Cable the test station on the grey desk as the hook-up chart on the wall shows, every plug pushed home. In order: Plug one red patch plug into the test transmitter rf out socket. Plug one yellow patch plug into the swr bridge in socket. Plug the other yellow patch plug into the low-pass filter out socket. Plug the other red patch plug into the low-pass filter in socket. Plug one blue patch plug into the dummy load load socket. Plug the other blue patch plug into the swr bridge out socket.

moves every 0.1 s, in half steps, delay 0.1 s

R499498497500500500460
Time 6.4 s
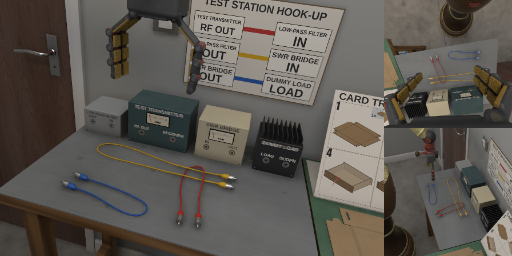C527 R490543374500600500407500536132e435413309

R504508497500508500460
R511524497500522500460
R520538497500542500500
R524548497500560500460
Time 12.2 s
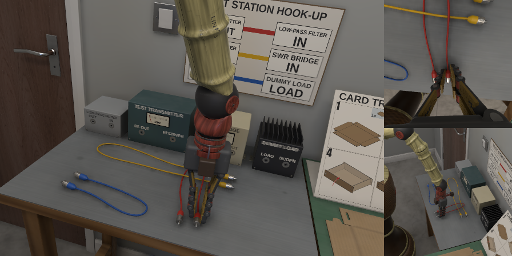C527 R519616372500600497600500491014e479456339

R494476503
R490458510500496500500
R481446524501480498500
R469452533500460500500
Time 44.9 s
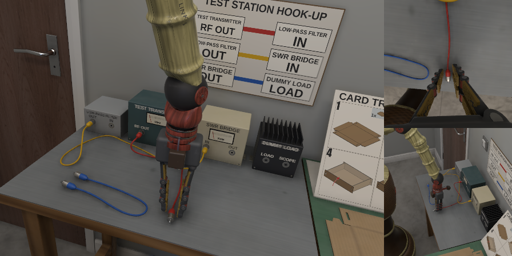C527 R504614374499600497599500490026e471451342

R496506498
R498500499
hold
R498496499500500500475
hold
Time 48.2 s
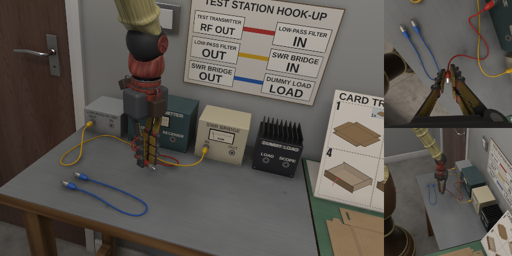C527 R483598396502600498562500578013e452441347

R439496563502420501500
R439496563501420503500
R440498561501422503500
R440498561501422503500
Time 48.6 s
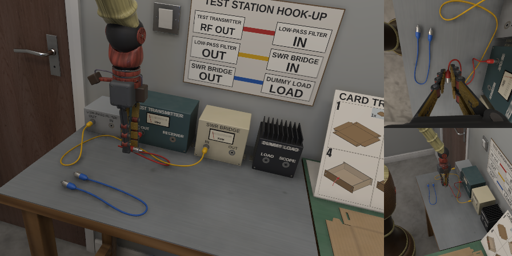C527 R470597409503600499509501600013e444443354

R442496562501420503500
R440496561501420503500
R440498561501420503500
R442500562501422503500
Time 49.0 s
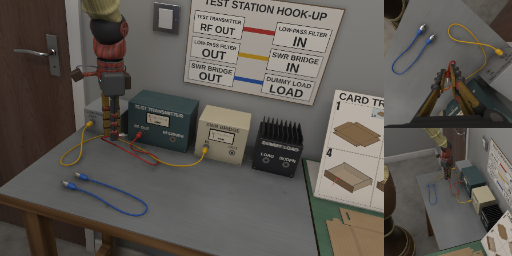C527 R457598423502600500453501588013e437446360

R451510562501422503500
R461524561501422503500
R481536549502428501500
R495540534502440501500
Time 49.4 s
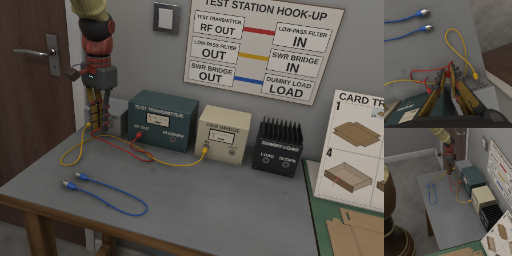C527 R447601436500600499413501548013e432453368

R503528515502462501500
R504510505502482501500
R503498499
hold
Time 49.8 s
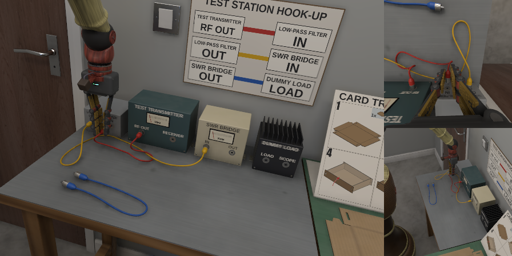C527 R446607442500600500402500520013e432459372

hold
hold
hold
hold
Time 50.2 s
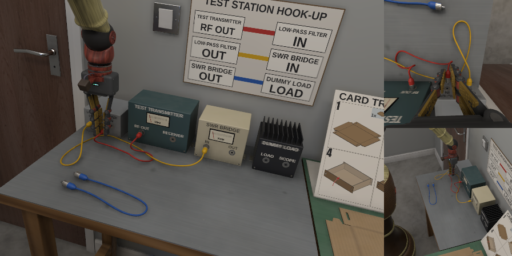C527 R446607442500600500402500519013e432459373

R503496495
R505496496
hold
hold
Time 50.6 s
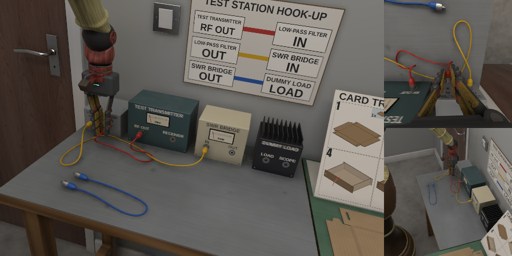C527 R446607441500600500402500520013e432459372

hold
R504496502
R507498508500498500500
R508498511
R505496512
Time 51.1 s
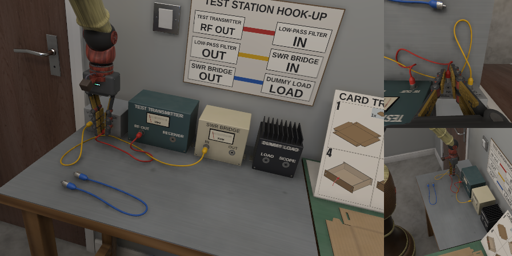C527 R447607442500600500402500519013e433460373

R504494514
R504496514
R506496514
R508494515
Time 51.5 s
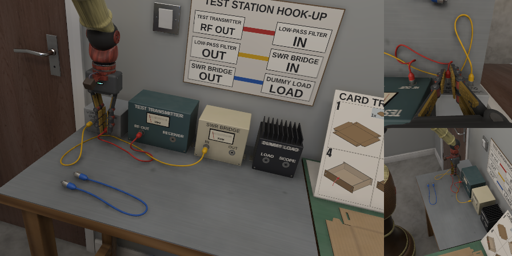C527 R448607445500600499402500518013e433462374

R508494518
R508494518
R508496518
hold
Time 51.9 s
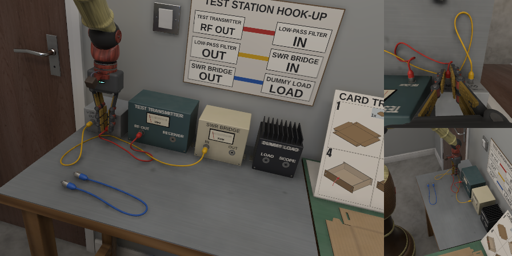C527 R448607447499600498402500518013e433464376

R504494502
R502494492
hold
hold
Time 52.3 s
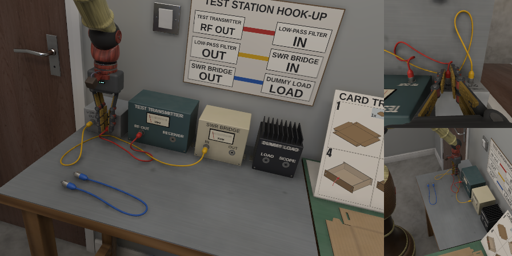C527 R448608447500600499402500519013e433463375

R502492492501500498517
hold
hold
hold
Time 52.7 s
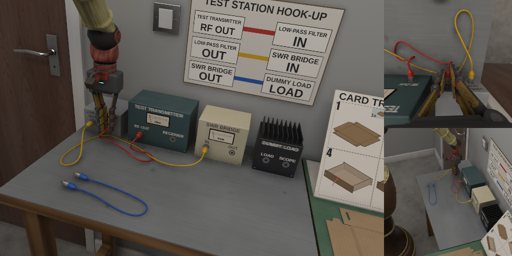C527 R448608447500600500402500518013e433462375

hold
hold
hold
hold
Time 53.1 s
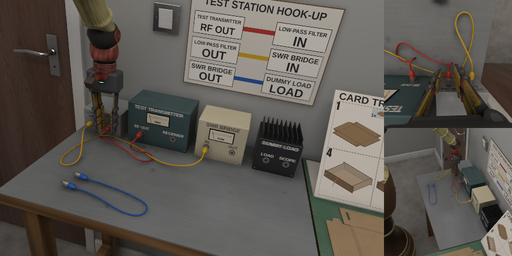C527 R448607447500600500402500518030e433462375

hold
hold
R501476494
R499458488
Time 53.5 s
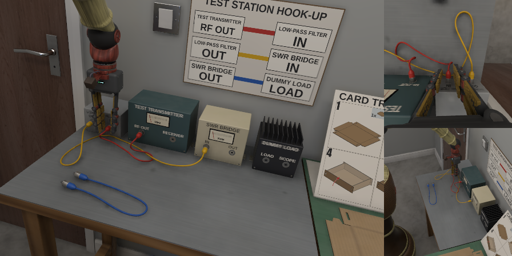C527 R448607447500600500402500518030e433462375

R500446466502498501500
R497454437499490502500
R497466421500468500500
R496480414500448500500
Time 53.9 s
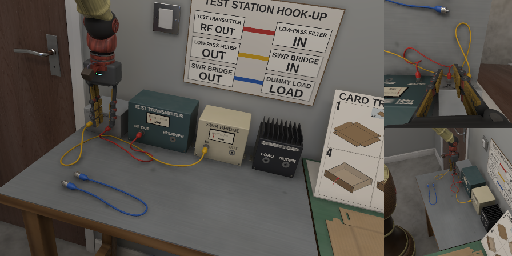C527 R448598440500600500401500516030e432453368

R495492411498432499500
R497498412497424501500
R497500412497422501500
R497502412500422500500
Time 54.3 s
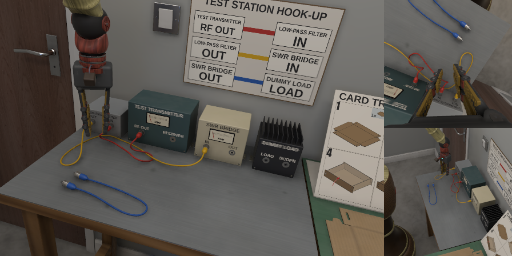C527 R447596422500600501405500470030e432444359

R497508412500422500500
R496516414498422499500
R498522428498428499500
R498520444500440500500
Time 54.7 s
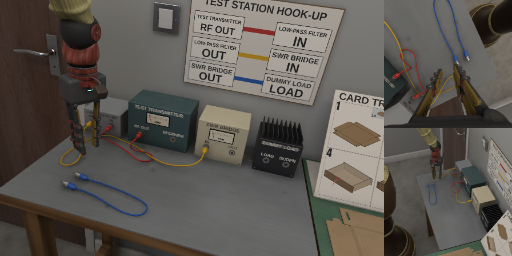C527 R446599404500600500436500424030e432440352

R498514465500462500500
R501504485498482499500
R501500494498494499500
R500498496
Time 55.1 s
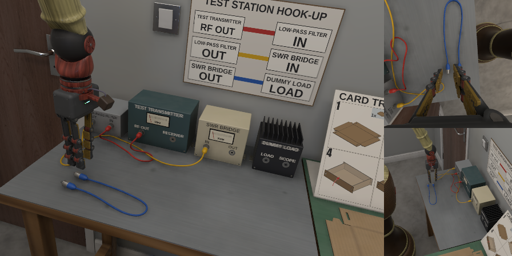C527 R446602397500600500462500408030e433440351

hold
hold
hold
R504518497501500503495
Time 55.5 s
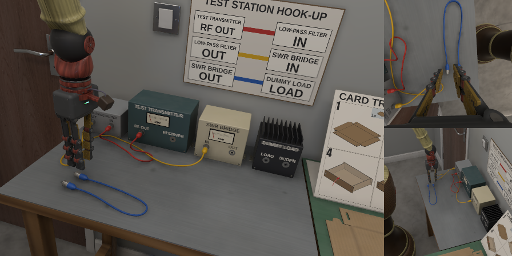C527 R446602396500600500462500407030e433440351

R508538498503502504500
R506552497
R505550498501502503500
R502538496501502503500
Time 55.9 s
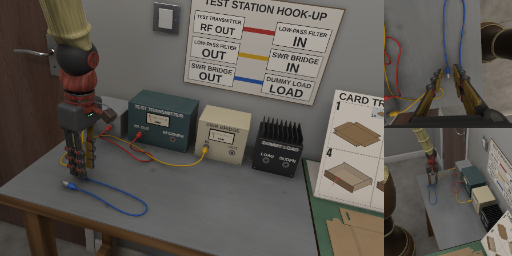C527 R447611397498600500461500408029e435445355

R502522496
R501506498
R499500497
hold
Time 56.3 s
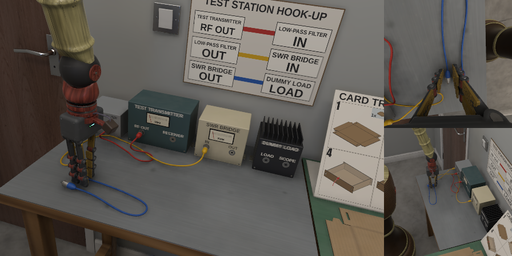C527 R447616396497600501461500408025e437450358

R502498496500500500475
hold
R501496498
hold
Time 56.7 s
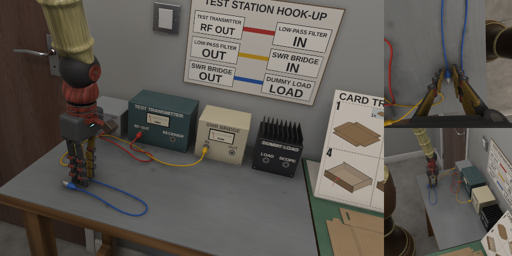C527 R447616396497600501461500408023e437450358

hold
hold
hold
hold
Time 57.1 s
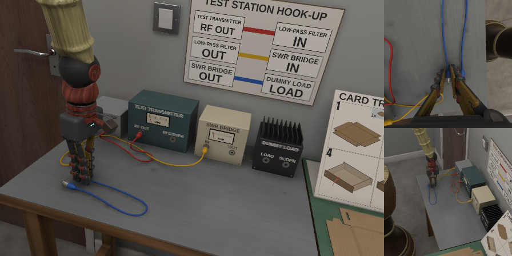C527 R447616396497600501461500408014e437450358

hold
hold
R505478498
R512456499500502500500
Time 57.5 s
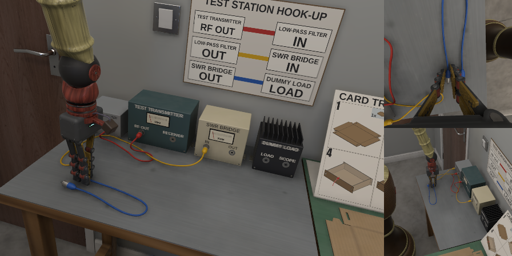C527 R447616396497600501461499408014e437450358

R527432501500508500500
R546422500500516500500
R573432503500524500500
R595452505500530500500
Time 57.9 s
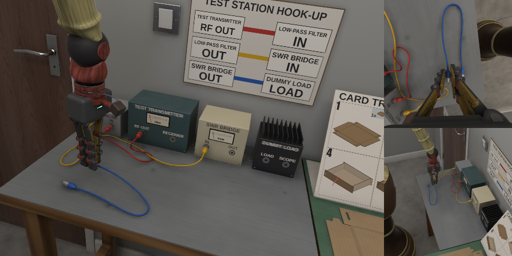C527 R454602397498600502453500412014e438441351

R608476506498532499500
R612490508498532499500
R611498505498532499500
R613498506499534497500
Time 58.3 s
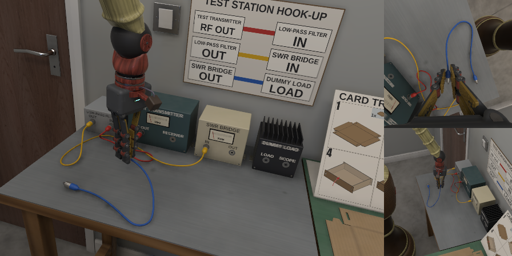C527 R476598399497600501434499425014e448441347

R612498503499534497500
R612498503499532497500
R611498505501532498500
R610498507501532498500
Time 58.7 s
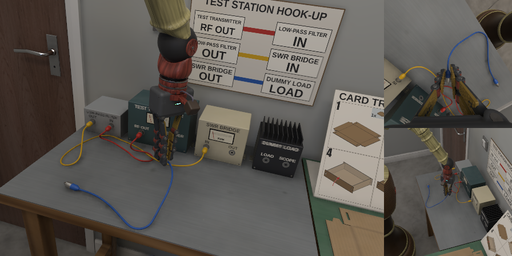C527 R500598400498600501418499442014e460446347

R610496507499532497500
R610496507499532497500
R610496507499534497500
R608498506499534497500
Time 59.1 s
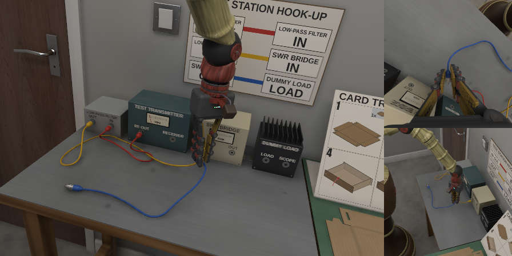C527 R523598402498600501407499463014e472453347

R608498506499532497500
R608496506499532497500
R608496506499532497500
R605498507499532497500
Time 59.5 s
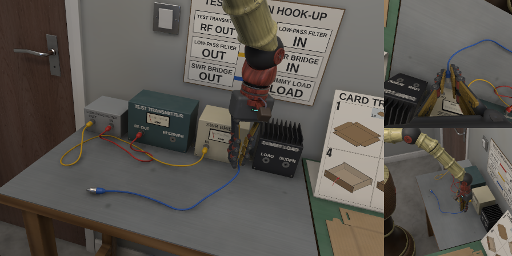C527 R547598404499600500401499487014e484463348

R596514515501532498500
R582528521501532498500
R549540524499528497500
R519538524500524496500
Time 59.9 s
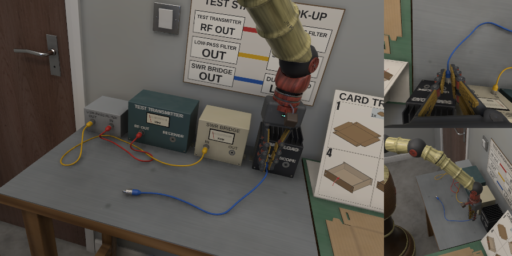C527 R567602408498600500401498510014e495479349

R500524516502514496500
R496506507502506496500
hold
R496498498
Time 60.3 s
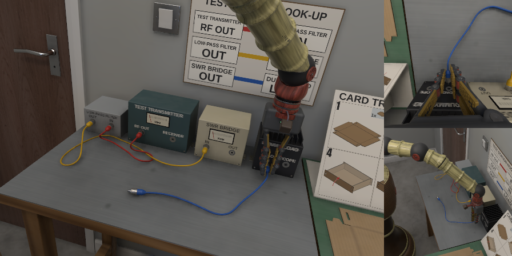C527 R568607411500600500402500519014e496487351

hold
hold
hold
hold
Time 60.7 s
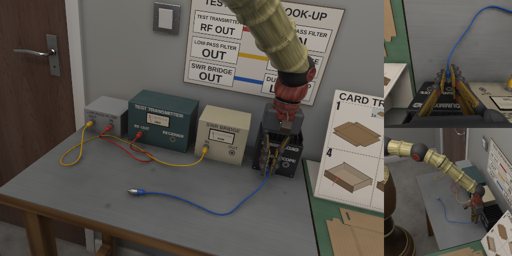C527 R568608411500600500402500519014e496487352

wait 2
R494496499
hold
R494494499
hold
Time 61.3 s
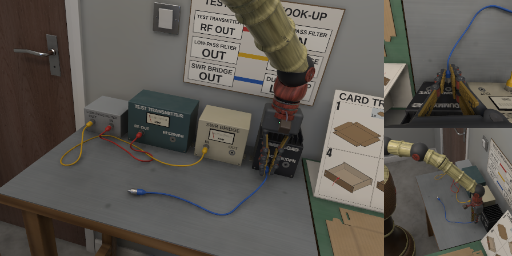C527 R568608411500600500402500519014e496487352

hold
hold
R497494505500504500500
R498492512500506500500
R499494515
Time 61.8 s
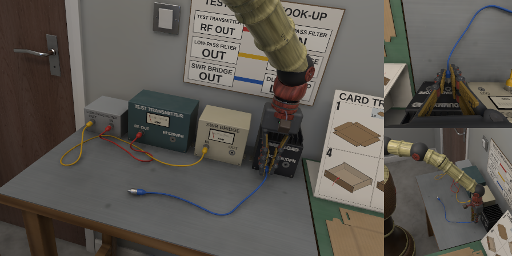C527 R568607411500600500402500520014e496487352

R500494513
R500494513
R501494514
R500496513
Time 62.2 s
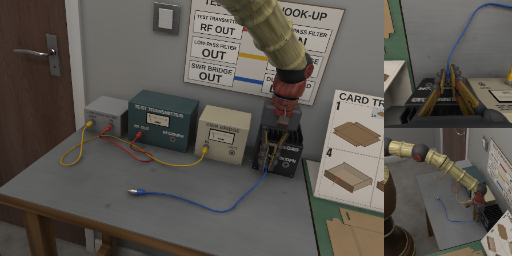C527 R568607415500600500402500522014e496489353

R500494516
R503496520
R503496520
R502496517
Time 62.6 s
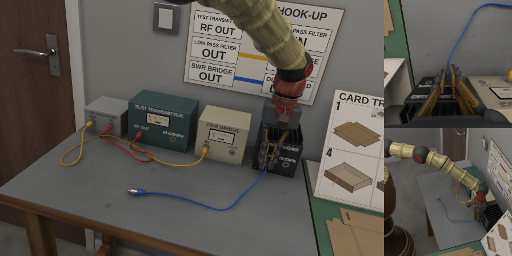C527 R569607416500600499402500522014e496493355

R501494512
R498494504
R496494495
hold
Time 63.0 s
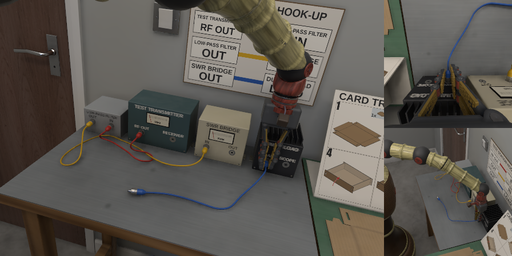C527 R569607417500600499402500522014e496494355

R496492495
hold
hold
R496492495502500501517
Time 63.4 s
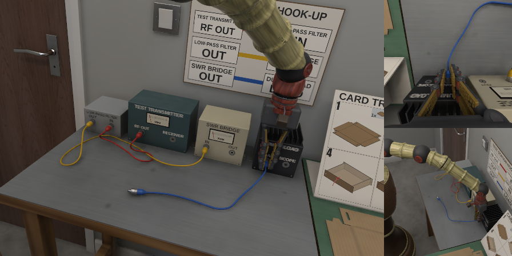C527 R569607417500600500402500522013e496491355

hold
hold
hold
hold
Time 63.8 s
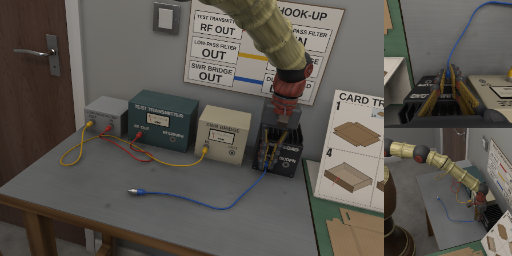C527 R569607417500600500402500522016e496491354

R496498498
hold
hold
hold
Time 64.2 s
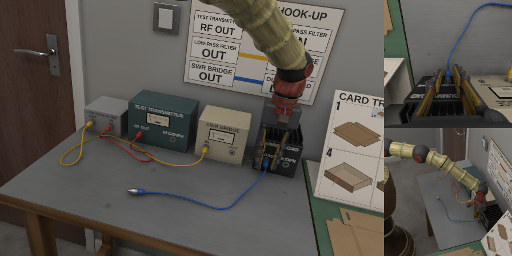C527 R568607416500600500402500522031e496491354

hold
R496474495
R490454493
R461444484501496498500
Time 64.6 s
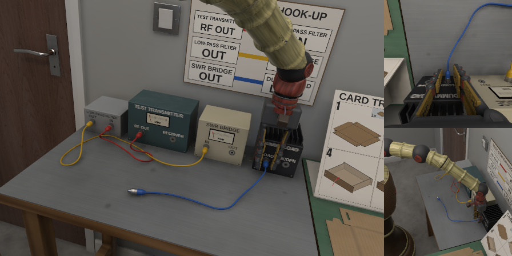C527 R568606416499600500402499522031e496490354

R427452472500488500500
R401466465500470500500
R392480465499450502500
R386494464497436501500
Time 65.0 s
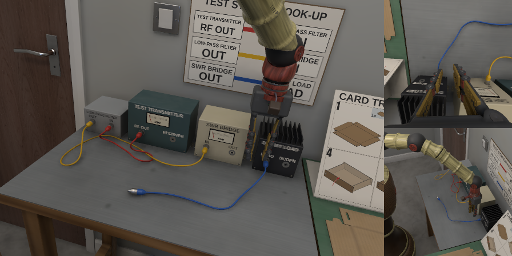C527 R556596411501600501401500511031e488471351

R390498464497430501500
R388500463499428502500
R388498463499426502500
R387498462499426502500
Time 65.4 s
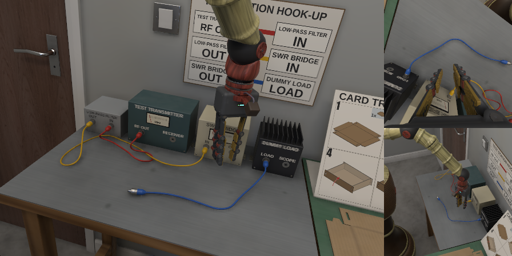C527 R533596404500600501407501463031e477457347

R387496462499428502500
R387498462499428502500
R390500464499426502500
R392508465499426502500
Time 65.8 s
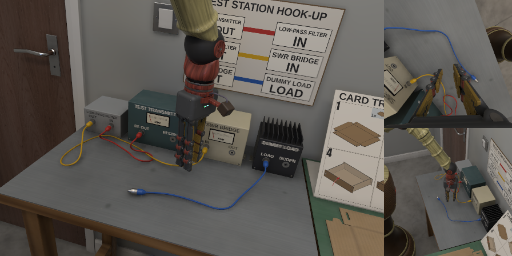C527 R510597396500600501439501421031e466446344

R398516466499428502500
R418520472500436500500
R441520480500446500500
R466514487499466502500
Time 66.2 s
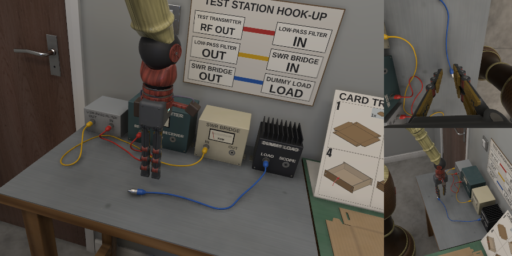C527 R489600389501600500486500401031e456442343

R488506493499484502500
R497500496
R497498496
hold
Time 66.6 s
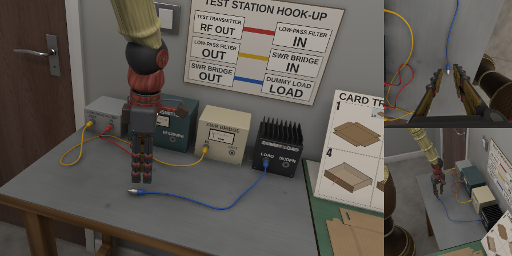C527 R485602388500600500503500400031e455443344

hold
hold
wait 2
R501498498
R503498499
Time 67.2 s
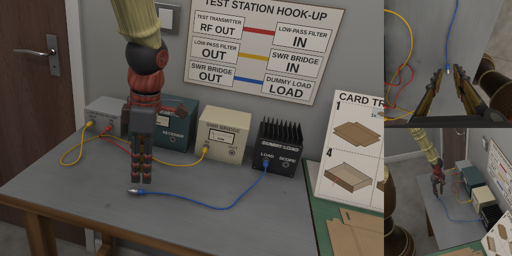C527 R484602387500600500502500400031e455443344

hold
hold
hold
R501518498499500502495
R504538500501500503500
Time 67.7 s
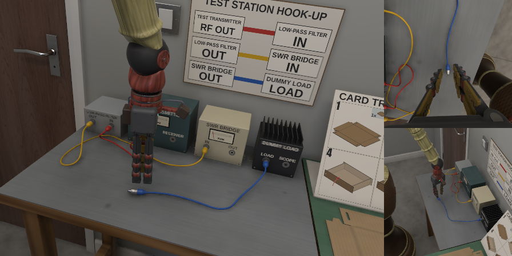C527 R485602388500600500502500400031e455443344

R504552500500500504500
R504550500
R501538498502502501500
R497522496
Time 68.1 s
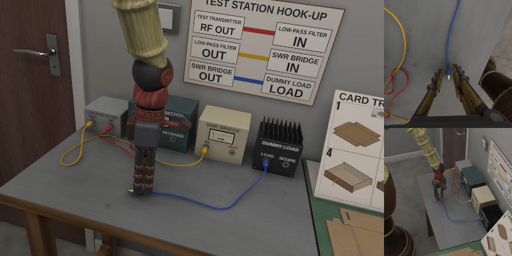C527 R486613388497600499502499400025e460451349

R497506496
R497500496
hold
R500498500500500500475
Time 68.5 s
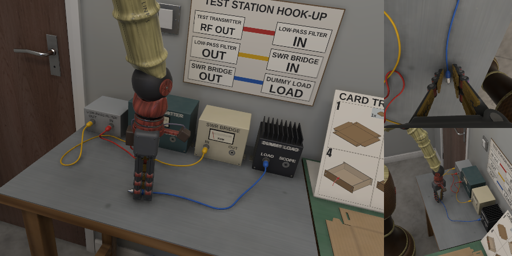C527 R486616388497600500502500400026e461453350

hold
hold
hold
hold
